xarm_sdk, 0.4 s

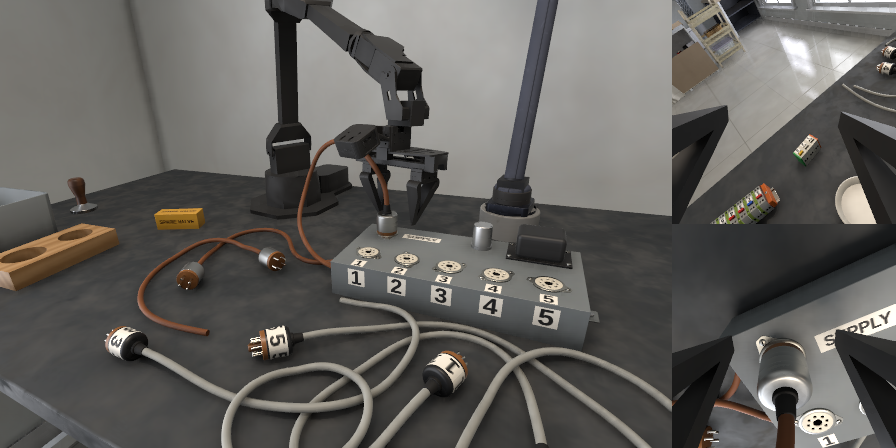R 197 -128 877, 6 1 -100, 22 97 2, 61. L 254 477 1102, 88 -30 -37, -44 -79 -42, 66. Camera 708 127 1087, -75 -55 -37, -58 82 -5
right.set_servo_cartesian([197.1, -128.3, 877.4, 178.9, 3.5, 167.0])
right.set_gripper_position(780)
left.set_servo_cartesian([254.5, 477.1, 1101.9, -131.3, -56.2, -72.3])
left.set_gripper_position(850)

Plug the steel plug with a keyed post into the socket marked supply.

right.set_servo_cartesian([153.6, -79.5, 905.0, 167.5, -4.2, 168.2])
right.set_gripper_position(777)
left.set_servo_cartesian([254.4, 477.0, 1101.8, -131.3, -56.3, -72.4])
